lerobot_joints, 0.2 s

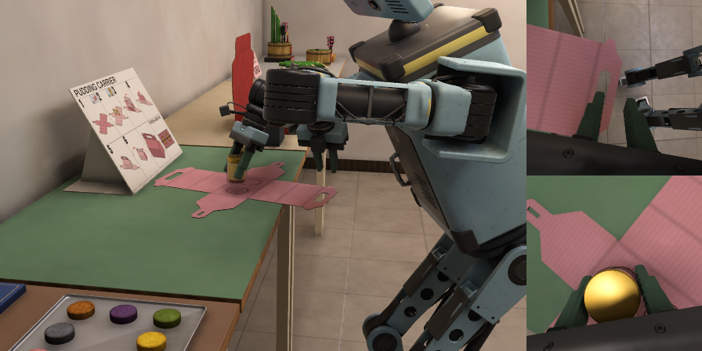R joints 76 42 -53 126 -129 94 43, 485 -158 56, 41 18 -90, 39 -92 0, 51. L joints 123 12 -98 125 -86 56 -6, 260 -77 88, -20 -36 -91, -88 47 1, 25. Torso joints 409. Base. Camera 524 1391 517, -7 -95 -29, -100 7 0
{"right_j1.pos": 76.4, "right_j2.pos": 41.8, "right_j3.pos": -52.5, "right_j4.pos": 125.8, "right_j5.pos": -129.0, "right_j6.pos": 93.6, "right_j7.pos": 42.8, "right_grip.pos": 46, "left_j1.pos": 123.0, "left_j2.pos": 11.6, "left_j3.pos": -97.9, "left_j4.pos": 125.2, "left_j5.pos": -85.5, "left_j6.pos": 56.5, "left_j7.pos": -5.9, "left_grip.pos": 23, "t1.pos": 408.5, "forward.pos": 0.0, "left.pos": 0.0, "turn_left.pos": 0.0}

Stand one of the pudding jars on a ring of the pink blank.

{"right_j1.pos": 74.7, "right_j2.pos": 42.2, "right_j3.pos": -53.3, "right_j4.pos": 125.6, "right_j5.pos": -130.8, "right_j6.pos": 91.9, "right_j7.pos": 42.5, "right_grip.pos": 39, "left_j1.pos": 123.0, "left_j2.pos": 11.6, "left_j3.pos": -97.9, "left_j4.pos": 125.2, "left_j5.pos": -85.5, "left_j6.pos": 56.5, "left_j7.pos": -5.9, "left_grip.pos": 23, "t1.pos": 408.6, "forward.pos": -0.1, "left.pos": 0.0, "turn_left.pos": 0.0}
